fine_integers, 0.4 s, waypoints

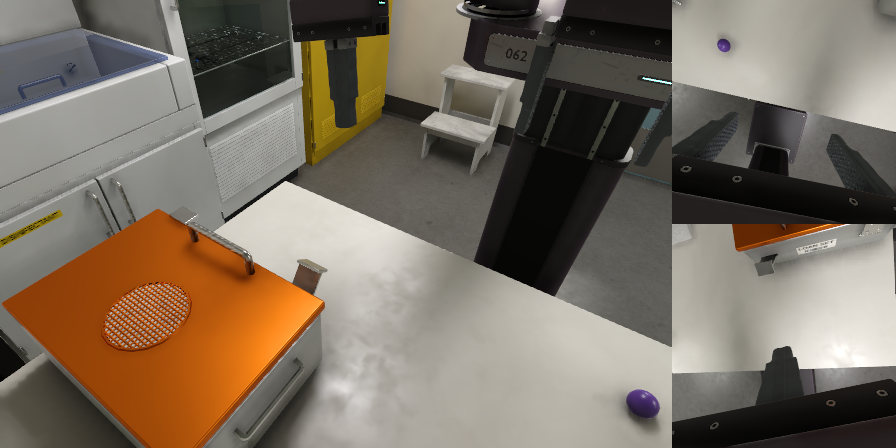R 468 -243 233, 17 21 -96, 11 -97 -20, 0. L 407 26 263, 0 0 -100, 0 -100 0, 110. Camera 882 34 472, -62 -44 -65, -58 82 0
46763,-24315,23263,-29191,-1410,-2634,0,40673,2551,26251,-31400,16,28,11000

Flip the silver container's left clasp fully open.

55709,-19781,20612,-27418,-1749,-6438,0,40624,2556,26266,-31408,13,18,11000
